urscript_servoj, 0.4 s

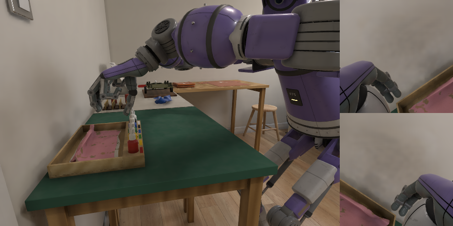R joints 116 38 -76 98 38 -77 67, 670 -135 147, 25 -2 -97, 96 -11 25, 51, tips 15 14 125, 24 80 126, 6 80 126, -10 40 66. L joints 122 29 -84 88 45 -66 62, 691 52 148, 25 -3 -97, -96 10 -25, 52, tips 15 -14 125, 24 -81 126, 6 -81 126, -10 -40 66. Torso joints 307. Base. Camera 677 544 259, -26 -93 -26, -96 28 -3
servoj([2.0271, 0.6640, -1.3297, 1.7139, 0.6640, -1.3461, 1.1642]) # right
rq_move(119) # right
set_thumb([0.015, 0.014, 0.125]) # right
set_index([0.024, 0.080, 0.126]) # right
set_middle([0.006, 0.080, 0.126]) # right
set_ring([-0.010, 0.040, 0.066]) # right
servoj([2.1352, 0.4986, -1.4700, 1.5441, 0.7812, -1.1512, 1.0781]) # left
rq_move(117) # left
set_thumb([0.015, -0.014, 0.125]) # left
set_index([0.024, -0.081, 0.126]) # left
set_middle([0.006, -0.081, 0.126]) # left
set_ring([-0.010, -0.040, 0.066]) # left
set_torso([0.307])
set_base([0.000, 0.000, 0.0000])

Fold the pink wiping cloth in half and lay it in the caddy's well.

servoj([2.0811, 0.7449, -1.2966, 1.9928, 0.8396, -1.5742, 1.2608]) # right
rq_move(96) # right
set_thumb([0.015, 0.009, 0.125]) # right
set_index([0.024, 0.084, 0.126]) # right
set_middle([0.006, 0.084, 0.126]) # right
servoj([2.1878, 0.6181, -1.4283, 1.8496, 0.9262, -1.3742, 1.1443]) # left
rq_move(95) # left
set_thumb([0.015, -0.009, 0.125]) # left
set_index([0.023, -0.084, 0.125]) # left
set_middle([0.006, -0.084, 0.125]) # left
